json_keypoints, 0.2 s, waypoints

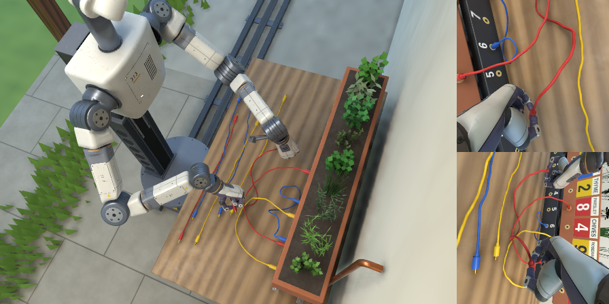R 546 -247 105, 32 -53 -79, 67 71 -20, 3, tips 20 33 107, 21 57 108, 7 45 63, -10 43 56, -22 42 50. L 631 98 59, -3 66 -75, -54 62 57, 3, tips 18 -34 106, 19 -59 108, 6 -45 62, -10 -43 56, -22 -42 50. Base. Camera 799 -553 1422, -26 35 -90, 91 40 -10
{"right": {"points": [506.8, -183.7, 199.0, 537.9, -255.3, 107.1, 553.3, -238.9, 102.4], "thumb": [20.3, 33.3, 106.6], "index": [21.3, 57.1, 108.0], "middle": [6.6, 45.3, 62.9], "ring": [-10.3, 43.0, 55.6], "little": [-22.0, 41.9, 50.4]}, "left": {"points": [634.7, 18.7, 149.1, 624.3, 104.8, 65.4, 636.7, 90.7, 52.4], "thumb": [17.6, -34.1, 105.8], "index": [18.7, -58.7, 107.9], "middle": [6.4, -45.3, 62.4], "ring": [-9.8, -42.8, 55.6], "little": [-22.0, -42.0, 50.4]}, "base": [0.0, 0.0, 0.000]}

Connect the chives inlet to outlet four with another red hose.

{"right": {"points": [522.4, -166.6, 208.8, 564.4, -231.9, 116.7, 575.9, -216.0, 112.8], "thumb": [21.4, 44.8, 100.3], "index": [21.1, 45.4, 101.0], "middle": [6.6, 45.4, 62.9], "ring": [-10.6, 42.4, 56.2], "little": [-21.5, 41.9, 50.5]}, "left": {"points": [628.9, 17.2, 150.6, 637.3, 100.3, 63.9, 646.7, 86.1, 53.5], "thumb": [18.6, -41.1, 102.8], "index": [19.7, -50.7, 103.9], "middle": [6.5, -44.5, 62.9], "ring": [-9.9, -43.0, 55.5], "little": [-21.3, -41.1, 50.8]}}
